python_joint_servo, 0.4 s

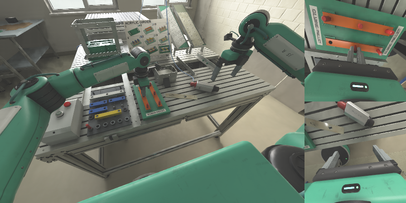R joints 80 82 -56 112 -83 113 -150, 449 -491 181, 0 -1 -100, 0 -100 1, 110. L joints 88 2 -84 79 88 -95 -12, 575 -110 60, -1 0 -100, -100 -2 1, 10. Torso joints 488. Camera 130 -26 478, 65 -20 -74, -30 -95 0
right.servo_j([1.397, 1.433, -0.979, 1.949, -1.441, 1.968, -2.609])
right.gripper.move(0.110)
left.servo_j([1.541, 0.040, -1.470, 1.386, 1.529, -1.663, -0.209])
left.gripper.move(0.010)
torso.move(0.488)

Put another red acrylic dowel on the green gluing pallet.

left.servo_j([1.529, 0.040, -1.478, 1.384, 1.517, -1.654, -0.211])
left.gripper.move(0.000)
